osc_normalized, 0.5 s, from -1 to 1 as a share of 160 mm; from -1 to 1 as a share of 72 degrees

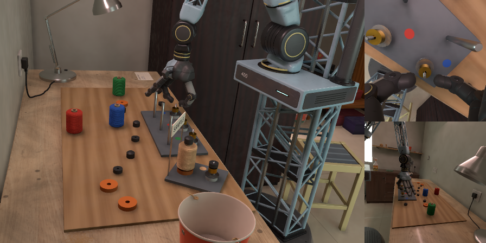R 419 -143 78, 1 -1 -100, 34 -94 1, 29, tips 0 -28 157, 30 120 161, 0 25 160, -30 118 163. Camera 1171 1009 623, -52 -75 -41, -85 52 11

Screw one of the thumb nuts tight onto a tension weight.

[0.001, 0.002, 0.069, 0.000, 0.000, 0.000, 0.62, 0.000, 0.000, 0.000, 0.000, 0.024, -0.015, 0.000, 0.000, 0.000, 0.000, -0.001, 0.004]
